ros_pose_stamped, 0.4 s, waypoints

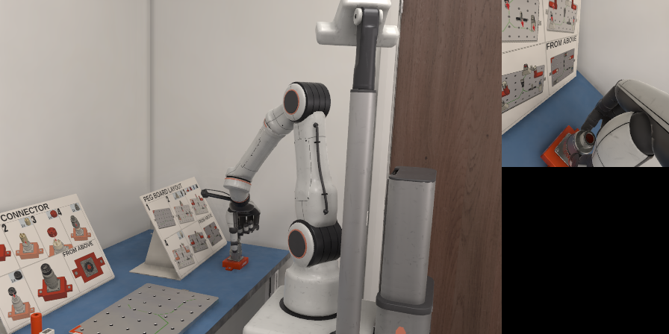R 427 -351 78, 1 -1 -100, 24 -97 1, 20, tips 21 37 177, 22 96 178, 9 61 105, -14 57 94, -30 56 85. Base. Camera -217 1196 614, 36 -92 -15, -93 -36 3
pose: {position: {x: 0.4268, y: -0.3506, z: 0.0777}, orientation: {x: 0.992, y: 0.122, z: 0.003, w: 0.004}}
gripper: {position: 0.0203}
thumb: {thumb_x: 0.0209, thumb_y: 0.0370, thumb_z: 0.1771}
index: {index_x: 0.0216, index_y: 0.0957, index_z: 0.1781}
middle: {middle_x: 0.0089, middle_y: 0.0614, middle_z: 0.1048}
ring: {ring_x: -0.0138, ring_y: 0.0574, ring_z: 0.0941}
little: {little_x: -0.0298, little_y: 0.0557, little_z: 0.0848}
base: {forward: 0.0000, left: 0.0000, turn_left: 0.000}

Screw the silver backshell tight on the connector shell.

pose: {position: {x: 0.4267, y: -0.3507, z: 0.0775}, orientation: {x: 0.998, y: -0.063, z: 0.003, w: 0.005}}
gripper: {position: 0.0029}
thumb: {thumb_x: 0.0238, thumb_y: 0.0635, thumb_z: 0.1698}
index: {index_x: 0.0247, index_y: 0.0727, index_z: 0.1713}
middle: {middle_x: 0.0088, middle_y: 0.0615, middle_z: 0.0999}
ring: {ring_x: -0.0138, ring_y: 0.0574, ring_z: 0.0901}
little: {little_x: -0.0298, little_y: 0.0557, little_z: 0.0818}
base: {forward: 0.0000, left: -0.0001, turn_left: 0.000}
